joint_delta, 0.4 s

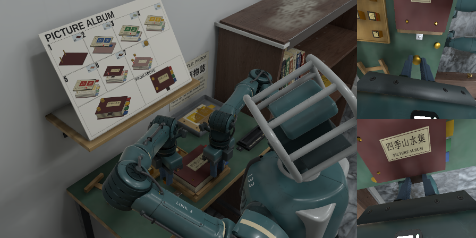R joints 96 39 -84 133 -80 94 -76, 296 -112 72, 0 -1 -100, -16 -99 1, 29. L joints 123 19 -112 104 119 -74 145, 401 38 106, 0 -1 -100, -94 33 0, 21. Torso joints 255. Base. Camera -75 708 970, 43 -67 -61, -84 -54 0

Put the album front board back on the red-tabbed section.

R497498497502494498503472 L500500500500500500500479 B500500500
